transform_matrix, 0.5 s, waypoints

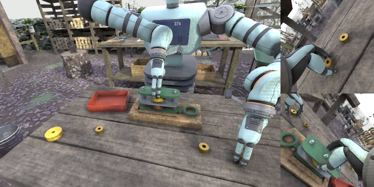R 469 0 112, 1 0 -100, 100 0 1, 54, tips 13 7 104, 17 73 105, 3 73 106. L 607 251 12, 0 0 -100, -96 29 0, 37, tips 13 -13 105, 18 -63 105, 3 -63 105. Base. Camera 932 79 377, -82 -27 -50, -28 96 -7
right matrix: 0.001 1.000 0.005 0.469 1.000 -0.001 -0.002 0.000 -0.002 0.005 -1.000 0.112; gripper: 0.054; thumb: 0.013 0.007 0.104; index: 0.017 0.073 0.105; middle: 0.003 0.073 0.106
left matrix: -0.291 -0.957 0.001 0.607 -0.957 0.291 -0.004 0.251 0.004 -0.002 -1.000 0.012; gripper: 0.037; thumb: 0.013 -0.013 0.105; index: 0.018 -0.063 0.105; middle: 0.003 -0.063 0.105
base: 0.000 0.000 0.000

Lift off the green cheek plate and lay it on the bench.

right matrix: 0.001 1.000 0.006 0.469 1.000 -0.001 -0.002 0.000 -0.002 0.006 -1.000 0.134; gripper: 0.039; thumb: 0.014 0.030 0.101; index: 0.017 0.058 0.105; middle: 0.003 0.064 0.105
left matrix: -0.291 -0.957 0.003 0.607 -0.957 0.291 -0.004 0.251 0.003 -0.004 -1.000 0.011; gripper: 0.034; thumb: 0.013 -0.017 0.104; middle: 0.004 -0.063 0.105
